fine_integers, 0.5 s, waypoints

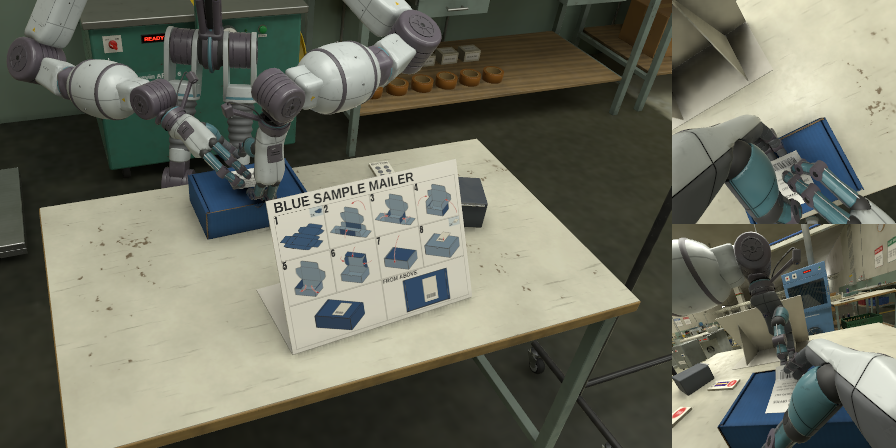R 507 141 101, -7 76 -65, 96 23 17, 113, tips 21 -8 153, 30 125 155, 6 125 154. L 580 174 132, -65 -38 -66, -57 -34 75, 71, tips 22 -12 153, 30 -103 155, 6 -104 155. Base. Camera 1859 287 1019, -78 6 -62, 1 100 8
50665,14138,10108,-14394,-19662,-8497,11254,2106,-833,15344,3003,12469,15491,555,12452,15422,58011,17449,13156,20467,-11707,-5302,7106,2166,-1210,15305,2979,-10326,15462,611,-10385,15464,0,0,0

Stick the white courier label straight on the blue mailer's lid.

50668,14179,9197,-14398,-19672,-8503,11214,2112,-753,15352,2996,12463,15493,556,12457,15416,57993,17441,13193,20465,-11707,-5299,7090,2178,-1202,15306,2972,-10299,15462,511,-10276,15471,7,0,0
